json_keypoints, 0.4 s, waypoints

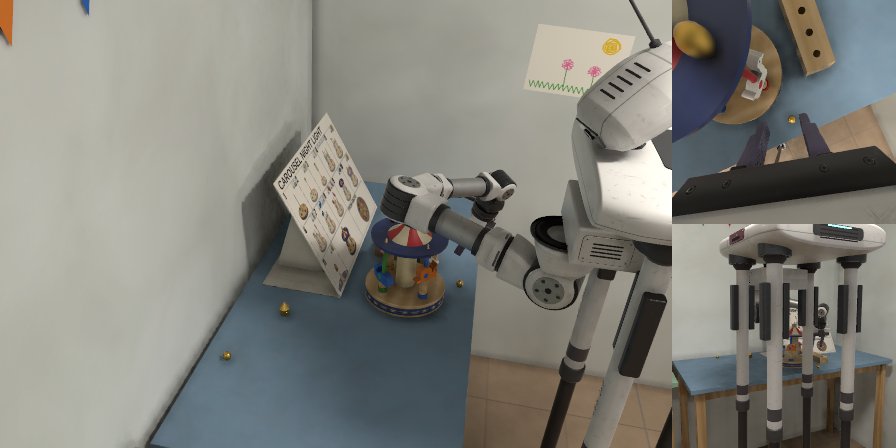R 419 -429 941, 33 -8 -94, -25 -97 0, 42. Base. Camera 462 1148 1912, 17 -84 -51, -98 -21 3
{"arm": {"points": [380.1, -419.6, 1053.9, 427.1, -399.1, 941.0, 411.5, -459.6, 940.8]}, "base": [0.0, 0.0, 0.000]}

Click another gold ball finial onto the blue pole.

{"arm": {"points": [373.4, -420.4, 965.4, 418.0, -403.0, 850.9, 397.1, -461.9, 850.9]}, "base": [0.0, 0.1, 0.001]}
